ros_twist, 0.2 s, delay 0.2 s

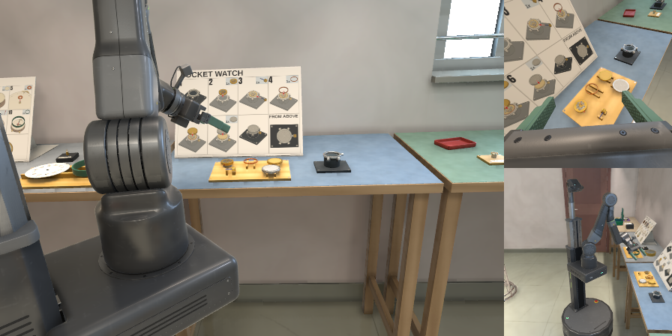R 397 280 159, 83 -2 -56, -4 -100 -3, 110. Base. Camera -140 -561 403, 58 73 -36, 77 -63 -4

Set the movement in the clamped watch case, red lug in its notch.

twist: {linear: {x: -0.022, y: 0.021, z: -0.009}, angular: {x: -0.03, y: 0.02, z: 0.12}}
gripper: {position: 0.110}
cmd_vel: {linear: {x: 0.000, y: 0.000}, angular: {z: 0.00}}
